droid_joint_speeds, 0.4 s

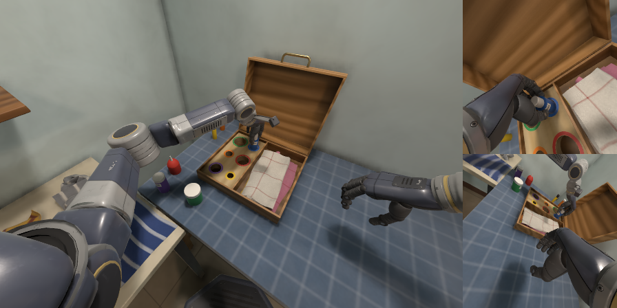R joints 91 85 -66 122 114 -79 -22, 337 -247 163, -1 0 -100, 57 82 0, 41, tips 15 19 124, 21 75 125, 4 75 125, -13 75 122, -27 78 109. L joints 17 83 -79 67 61 -65 31, 643 21 82, 0 0 -100, -94 35 0, 27, tips 14 -24 124, 21 -66 125, 4 -66 125, -13 -60 122, -28 -62 109. Torso joints 469. Base. Head 11 46. Camera 112 15 531, 68 14 -72, 20 -98 0

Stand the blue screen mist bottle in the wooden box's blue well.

[0.00, 0.00, 0.00, 0.00, 0.00, 0.00, 0.00, 0.57, 0.000, 0.000, 0.000, 0.000, 0.000, 0.000, 0.000, 0.000, 0.000, 0.000, 0.000, 0.000, 0.000, 0.000, 0.000, 0.00, -0.05, -0.02, 0.00, -0.04, 0.03, 0.01, 0.88, 0.004, 0.000, 0.000, 0.000, 0.000, 0.000, -0.003, -0.001, 0.001, 0.000, 0.000, 0.000, 0.000, 0.000, 0.000, 0.000, 0.000, 0.000, 0.000, 0.00, 0.00]
